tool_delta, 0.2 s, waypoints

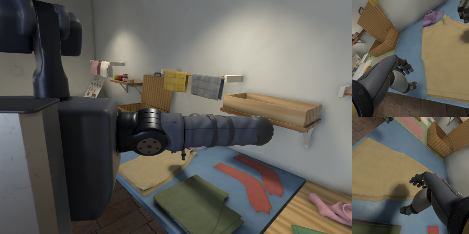R 36 449 893, 3 100 -5, -52 5 85, 80, tips 15 -1 124, 21 94 126, 4 94 126, -12 95 121, -27 92 108. L -260 423 934, 2 100 9, -35 9 -93, 30, tips 15 -24 125, 21 -69 125, 4 -70 125, -12 -70 121, -28 -72 109. Base. Camera 556, 1 27 96, 100 -5 0

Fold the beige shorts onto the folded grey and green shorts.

R501500500499499502491t500508500i500493500m500492500r500491500l500494501 L501499500500500501509t500508500i500492500m500493501r500492500l500492500 B500500500
